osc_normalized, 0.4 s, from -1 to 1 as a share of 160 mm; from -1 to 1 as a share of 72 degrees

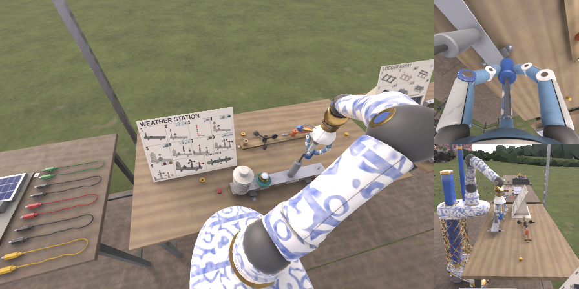R 362 -389 150, 0 0 -100, 46 -89 0, 25, tips 0 -20 146, 19 11 146, -18 10 146. Base. Head -14 50. Camera 14 132 757, 62 -16 -77, -25 -97 0

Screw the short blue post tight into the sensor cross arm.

[-0.169, -0.241, 0.044, 0.002, -0.001, 0.386, 0.86, 0.000, 0.000, 0.000, 0.000, 0.000, 0.000, 0.000, 0.000, 0.000, 0.000, 0.000, 0.000, 0.000, 0.000]
